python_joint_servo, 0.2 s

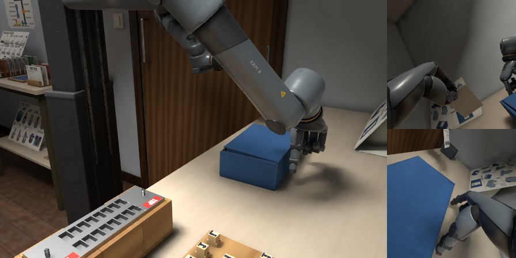R joints 61 35 -110 52 -12 27 80, 595 -92 43, 1 0 -100, 32 95 0, 70, tips 17 -13 122, 29 106 123, 6 43 75, -13 40 67. L joints -19 54 -42 130 90 41 -65, 439 151 211, 82 -20 -53, -52 12 -85, 0, tips 17 -36 123, 24 -49 124, 6 -49 125, -13 -47 121. Torso joints 819. Base. Camera 577 -831 376, -32 88 -34, 94 33 -1
right.servo_j([1.070, 0.607, -1.922, 0.900, -0.202, 0.476, 1.392])
right.gripper.move(0.070)
right.move_thumb(0.017, -0.013, 0.122)
right.move_index(0.029, 0.106, 0.123)
right.move_middle(0.006, 0.043, 0.075)
right.move_ring(-0.013, 0.040, 0.067)
left.servo_j([-0.331, 0.937, -0.728, 2.274, 1.573, 0.724, -1.130])
left.gripper.move(0.000)
left.move_thumb(0.017, -0.036, 0.123)
left.move_index(0.024, -0.049, 0.124)
left.move_middle(0.006, -0.049, 0.125)
left.move_ring(-0.013, -0.047, 0.121)
torso.move(0.819)
base.move(0.000, 0.000, 0.000)

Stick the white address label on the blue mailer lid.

right.servo_j([1.029, 0.738, -1.847, 1.169, -0.433, 0.329, 1.538])
right.gripper.move(0.071)
left.servo_j([-0.333, 0.939, -0.726, 2.276, 1.574, 0.724, -1.129])
left.move_thumb(0.018, -0.044, 0.121)
left.move_index(0.024, -0.045, 0.123)
left.move_middle(0.006, -0.047, 0.124)
